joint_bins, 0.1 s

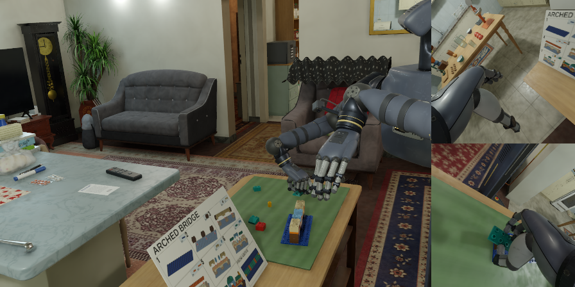R joints -22 57 8 103 89 -98 -116, 271 -403 95, 0 0 -100, -54 84 0, 16, tips 17 25 107, 17 67 107, 6 45 63, -10 43 56, -22 42 51. L joints 95 41 -81 118 61 -105 96, 532 161 395, 0 0 -100, -91 -42 0, 96, tips 15 12 123, 21 -106 124, 4 -106 125, -13 -107 122, -28 -104 102. Torso joints 729. Base. Camera 1083 935 792, -31 -90 -29, -94 35 -6

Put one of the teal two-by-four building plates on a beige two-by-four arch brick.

148 131 102 128 127 127 125 1 128 128 128 128 128 128 128 128 128 128 128 128 128 128 128 128 128 128 128 128 128 128 255 128 128 128 128 128 128 128 128 128 128 128 128 128 128 128 128 128 128 128
